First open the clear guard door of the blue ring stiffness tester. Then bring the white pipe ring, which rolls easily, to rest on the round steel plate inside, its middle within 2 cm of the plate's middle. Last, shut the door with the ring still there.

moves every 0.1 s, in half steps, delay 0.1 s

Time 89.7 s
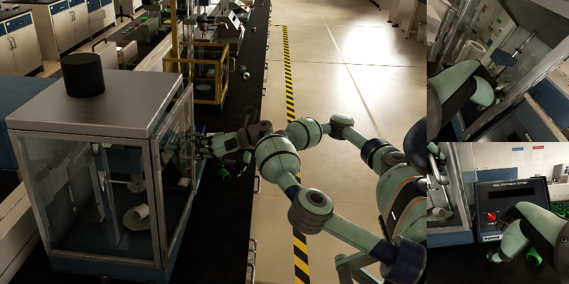C531 R513697532446570453418470549055t515512624i521582625m504582625r487582622e631681585 L484653507421531552555501583000t516457623i522451625m505458622r488454618e562656427

hold
hold
L504500496
Lt509464479
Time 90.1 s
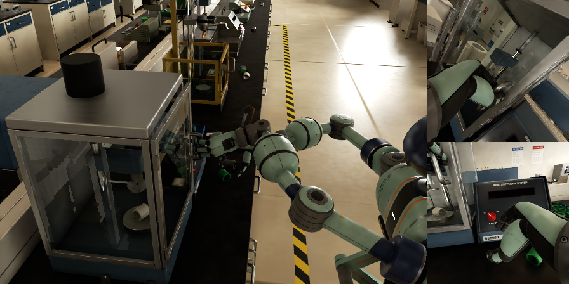C531 R513697532446570453418470549055t515512624i521582625m504582625r487582622e631681585 L483653507420531551554501584000t516457623i522451625m505458622r489454618e563656429

hold
L504502496
L500502496
L494502496
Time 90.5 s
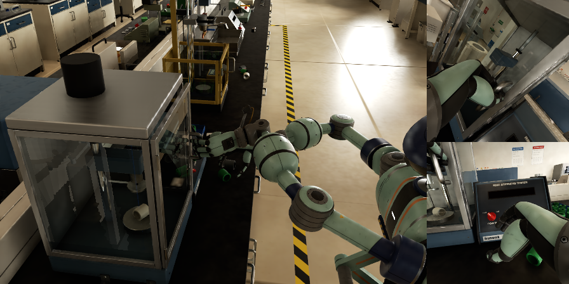C531 R512698532446570453418470549055t515512624i521582625m504582625r487582622e631681585 L482653507420531551554501584000t516457623i522450625m505458622r489454618e564656429

L492502498
L492502496t509464478i496529483r500504498
L494502496
hold
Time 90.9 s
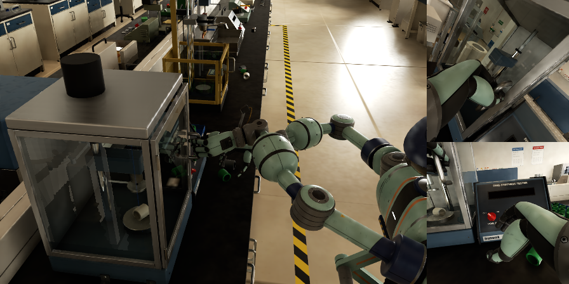C531 R513697532446570453418470549055t515512624i521582625m504582625r487582622e631681585 L481653507419531551553501585000t516457623i521451625m505458622r488455618e564657430

Lr501504498
hold
Lt509465480i496527485
Rt500496500i500504500m500504500r500503500 L496502496t504482492i498514494m500503498r500502499
Rt500493500i500507500m500507500r500507500 L498502494t500501500i500499500m500499500r499500500
Rt500490500i500510500m500510500r500510500 Lr500499500
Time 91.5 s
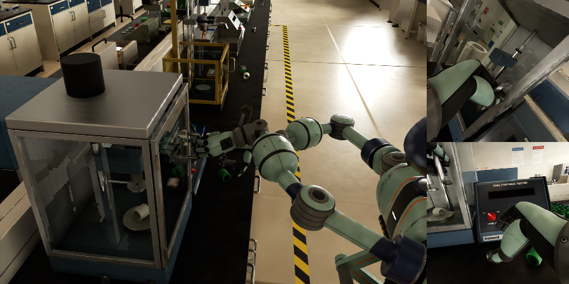C531 R513697532446570453418470549059t515510624i521584626m504584625r487584622e631681585 L481654507419531550553501585000t516458623i523451625m504459621r488455618e564657430

Rt500489500i500511500m500511500r500511500 L502500494r500499500
Rt500489500i500511500m500511500r500511500 L504502492t500499499i500498500m500498500r500499500
Rt500489500m500511500r500511499 L506500492t500500499i500498500m500498500r500498500
Rt500490499i500510499m500511500r500509499 L508498490t499504500i500495500m500493501r499494500
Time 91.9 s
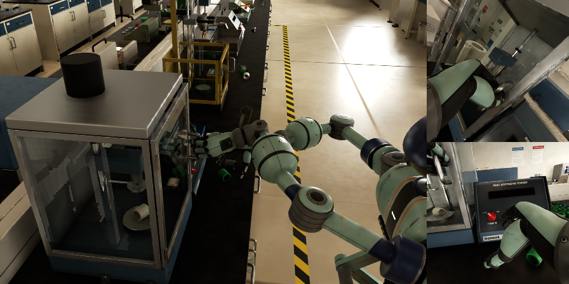C531 R512698532446570453418470549086t515496624i521598626m504598626r487598622e631681585 L481654507420531552555501584000t517460623i522449625m505457621r488453619e563657429

Rr500507500 L510498490t498510501i500489501m500490502r500489501
Ri500505499 L513498489t498516501i499488500m500487502r500486502
L519498489t498518500i499488500m499481503r500485502
Rt500499500 L531498483t500513500i500489499m499483502r500487502
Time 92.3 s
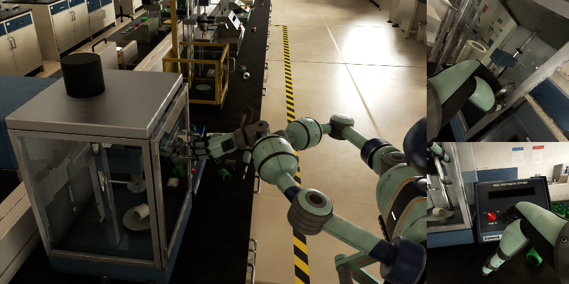C531 R513697532446570453418470549096t515488623i521606624m504607626r487607622e631681585 L482653505421531552555500583016t515473624i521437626m505445623r487440620e562657427

L543498474t500509500i500489500m500483501r500487501e485498467
L556498464t501508500i500489500m500487500r500487501
L564496457t500510500i500489500m500488500r500488500
L564500461t500511500i500489500m500489500r500488500
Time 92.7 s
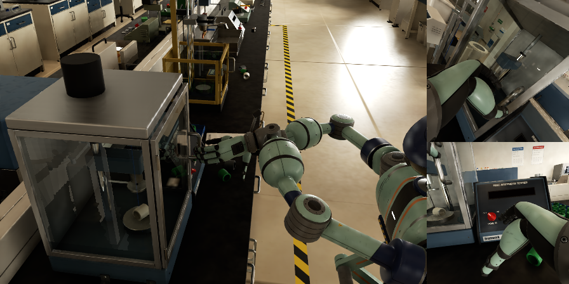C531 R512697532446570453418470549096t515488623i521606624m504607626r487607622e631681585 L491653500421531552555500583047t515486624i521424625m504424625r487423622e559655419

L556500466t500511500i500489500m500489500r500489500
L543500474t500511500i500489500m500489500r500489500
L531498481t500511500i500489500m500489500r500489500
L519498489t500511500i500489500m500489500r500489500
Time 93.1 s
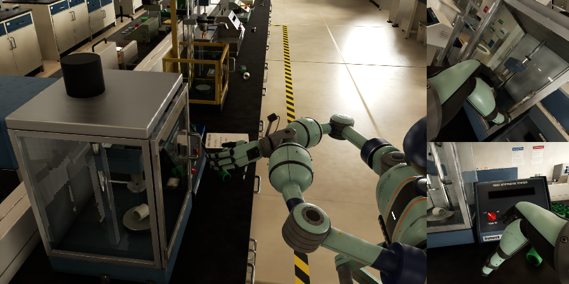C531 R512698532446570453418470549096t515488623i521606624m504607626r487607622e631681585 L501654493421531552555500583075t515500624i521409626m504410625r487409622e556655410

Lt501511499i500490500m500489500r500490500e500500502
Li500492499m500489500r500490500
L504498498t500503499i500495499
Li500497499
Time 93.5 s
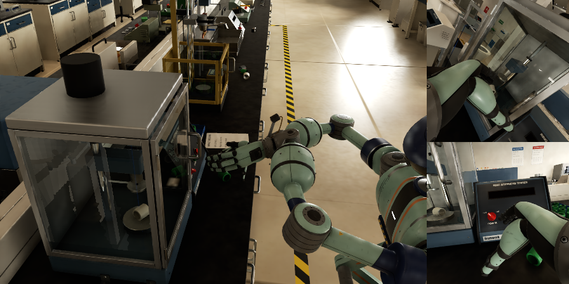C531 R512698532446570453418470549096t515488623i521606624m504607626r487607622e631681585 L502653492421531552555500583096t515512623i521396625m504395625r487395622e556654409

hold
hold
hold
hold
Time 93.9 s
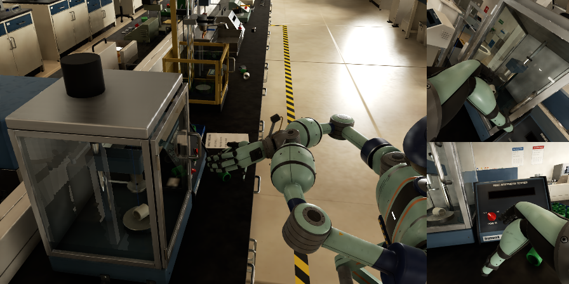C531 R512697532446570453418470549096t515488623i521606624m504607626r487607622e631681585 L503654492421532552555500583096t515512623i521395624m504394625r487393622e556654409

hold
hold
hold
hold
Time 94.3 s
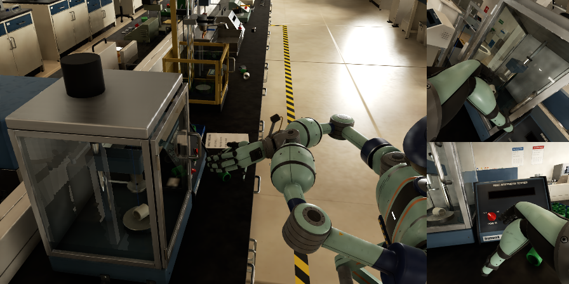C531 R512697532446570453418470549096t515488623i521606624m504607626r487607622e631681585 L503654492421532552555500583096t515512623i521395624m504394625r487393622e556654409

done
